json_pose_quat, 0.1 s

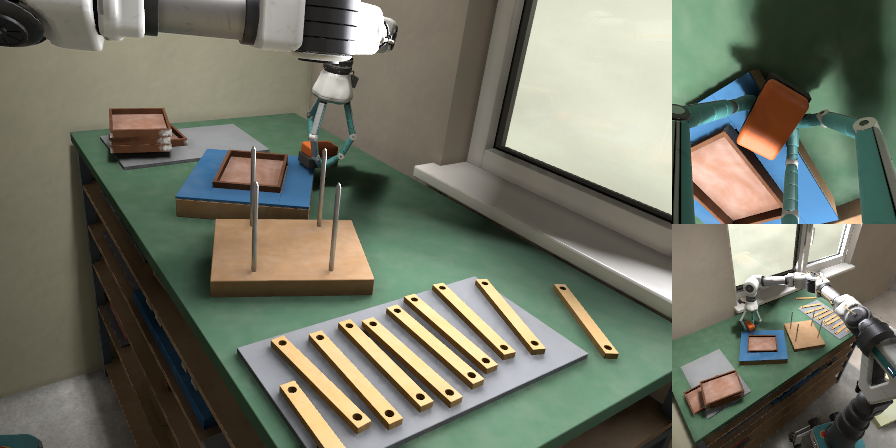R 442 -660 857, 6 9 -99, -93 -37 -9, 36, tips 0 -42 199, 5 15 194, -5 15 194. Base. Camera -731 -482 1290, 88 -17 -44, -15 -99 8
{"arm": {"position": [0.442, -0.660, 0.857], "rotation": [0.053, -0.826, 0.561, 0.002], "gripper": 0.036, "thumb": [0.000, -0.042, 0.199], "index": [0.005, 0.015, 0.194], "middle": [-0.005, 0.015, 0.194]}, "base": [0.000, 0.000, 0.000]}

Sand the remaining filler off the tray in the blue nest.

{"arm": {"position": [0.435, -0.630, 0.858], "rotation": [0.053, -0.833, 0.551, 0.000], "gripper": 0.021, "thumb": [0.000, -0.008, 0.191], "index": [-0.009, -0.005, 0.185], "middle": [0.009, -0.005, 0.185]}, "base": [0.000, 0.000, -0.001]}
